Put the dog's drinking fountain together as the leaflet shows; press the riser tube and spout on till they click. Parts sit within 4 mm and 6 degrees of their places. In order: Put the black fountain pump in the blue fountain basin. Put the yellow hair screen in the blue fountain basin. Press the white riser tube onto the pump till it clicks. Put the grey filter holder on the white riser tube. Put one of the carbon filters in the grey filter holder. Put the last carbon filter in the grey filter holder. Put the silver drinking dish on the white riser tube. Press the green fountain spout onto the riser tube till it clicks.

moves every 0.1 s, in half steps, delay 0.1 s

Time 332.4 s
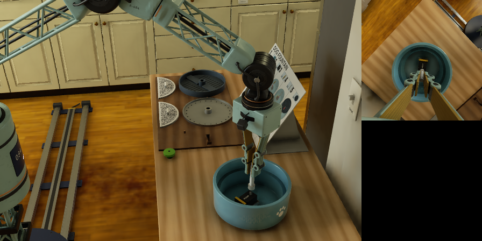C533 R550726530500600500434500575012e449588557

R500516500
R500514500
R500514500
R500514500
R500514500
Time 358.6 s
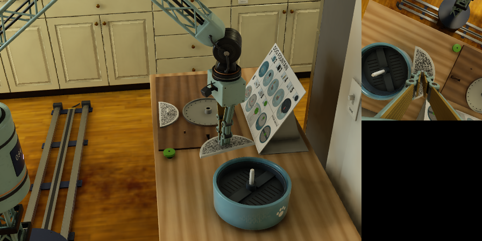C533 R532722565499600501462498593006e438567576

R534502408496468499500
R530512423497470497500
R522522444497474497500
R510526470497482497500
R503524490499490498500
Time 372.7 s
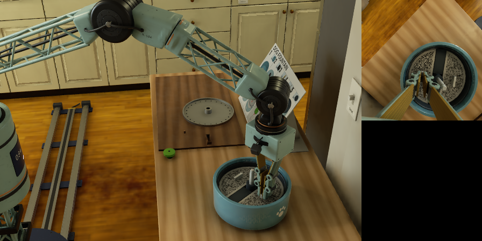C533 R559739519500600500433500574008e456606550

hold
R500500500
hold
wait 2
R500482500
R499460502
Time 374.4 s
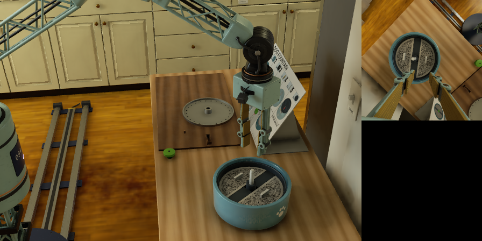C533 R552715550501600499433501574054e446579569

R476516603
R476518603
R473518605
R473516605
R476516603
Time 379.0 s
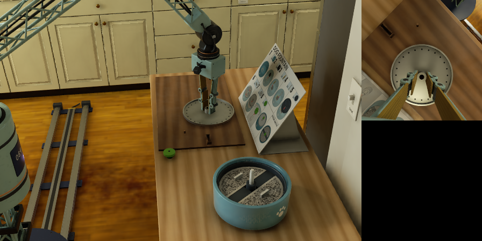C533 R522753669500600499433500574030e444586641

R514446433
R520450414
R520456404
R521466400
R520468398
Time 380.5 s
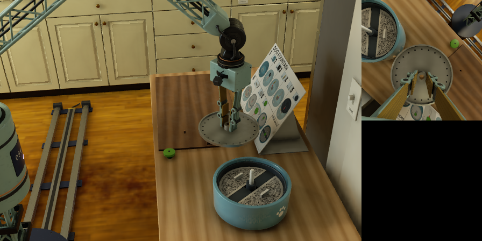C533 R538724592499600501433499574030e442571594

R520472398
R520472400
R521470400
R522472398
R520472398
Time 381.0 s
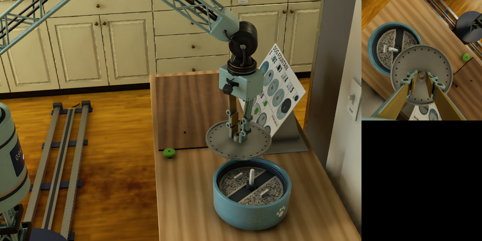C533 R543717564499600501433499574030e442572578

R520474400
R520476400
R519484401
R517500416
R514512435
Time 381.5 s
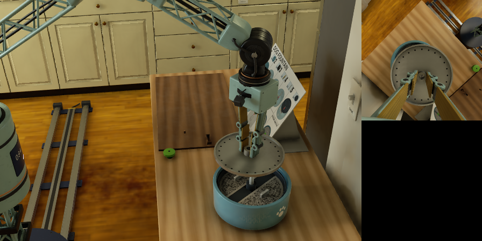C533 R549711537499600501433499574030e444578563

R508520463
R504522487
R501514498
hold
hold
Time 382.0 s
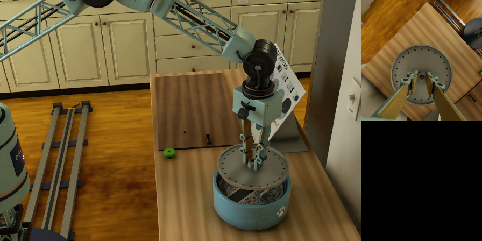C533 R550716530500600500433500574030e446583557

hold
R502508501
R500516500
R500520500
R500518500
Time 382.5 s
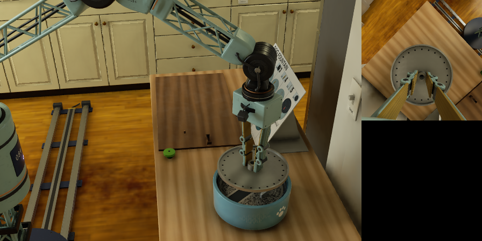C533 R550719530500600500433500574030e447584557

R500522500
R500530500
R500536500
R500540500
R500532500
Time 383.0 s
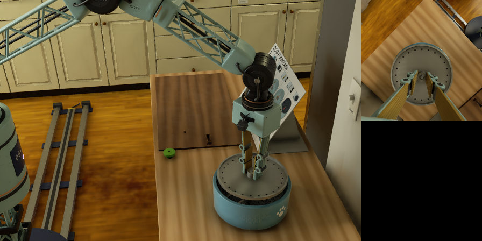C533 R550728530500600500433500574030e449589557

R498522501
R498516501
R500514500
R500508500
R500500500
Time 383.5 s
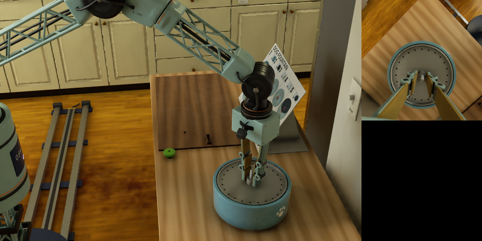C533 R550733530500600500433500574030e450591556

hold
hold
R500502500500500500518
hold
hold
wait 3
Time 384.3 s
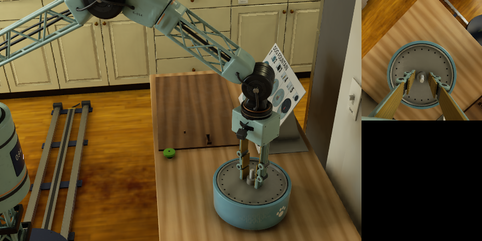C533 R550733530500600500433500574048e451591556

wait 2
R500482500
R498462501
R492436508
R483424518500500500520
R463426537
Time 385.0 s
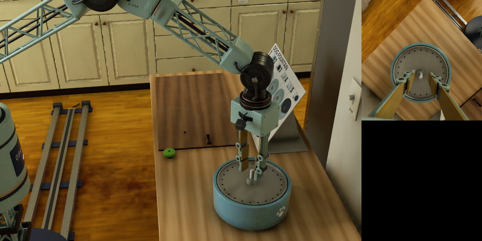C533 R548721532501600500433501574048e446582558

R443444557
R433476569
R428504573
R426524573
R428532573
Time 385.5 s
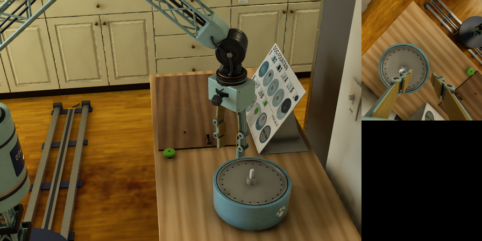C533 R532715548502600499433502574068e436566567

R428532571
R428532571
R426534571
R428534571
R428534571
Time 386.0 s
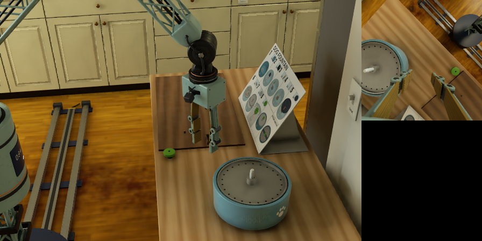C533 R513724567502600499433502574068e429557577

R428534571
R428534571
R428536571
R431542568
R437546561
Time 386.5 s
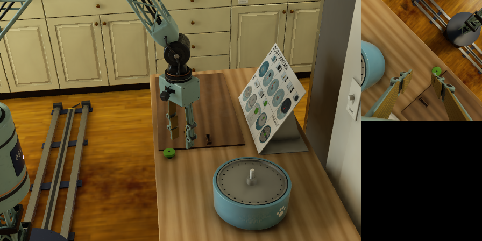C533 R493734587501600499433502574068e426552589

R449546550
R463544537
R480538519
R494530507
R498514501
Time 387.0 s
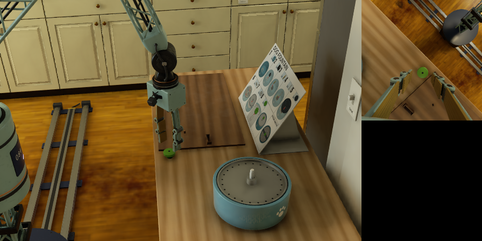C533 R483746597501600499433501574068e429555596

hold
R500500500
hold
hold
hold
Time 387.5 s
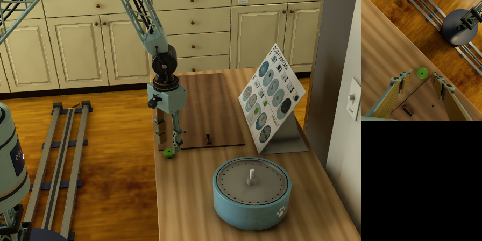C533 R483747597500600500433500574068e430557596

R498510499
R498522499
R498532499
R498534499
R498528499
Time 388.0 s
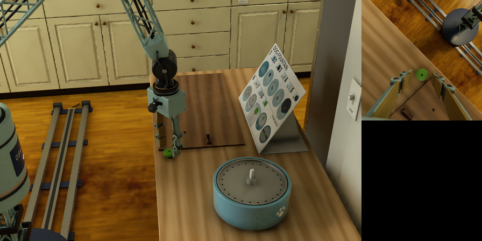C533 R482752597500600500433500574068e433559596

R500520500
R500508500
hold
hold
R500500500500500500460
R500500500500500500460
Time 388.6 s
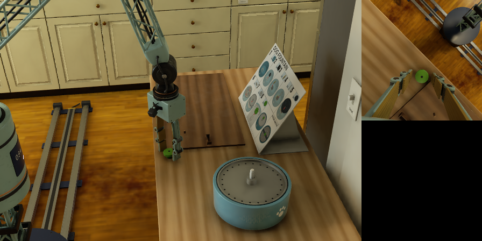C533 R482756597500600500433500574068e436563596

R500500500500500500460
R500500500500500500460
R500500500500500500460
R500500500500500500490
R500500500500500500490
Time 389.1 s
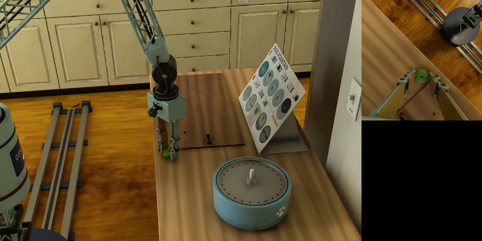C533 R482756597500600500433500574043e436563596

R500500500500500500490
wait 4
R503484497
R509464490
R526446472
R548442453
R562444440
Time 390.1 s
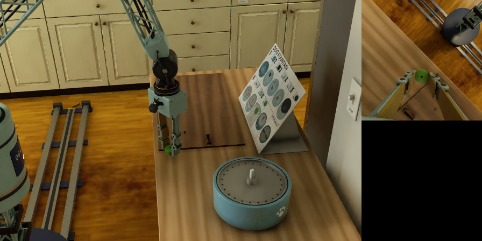C533 R485749594501600500433501574043e432558594

R568448434
R572454429
R574456427
R574458427
R574458427
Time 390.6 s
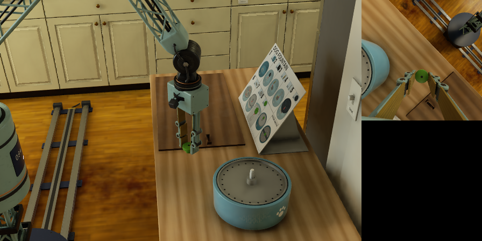C533 R503734577499600501433499574043e430557582

R574458427
R574458427
R574460427
R574460429
R576458428
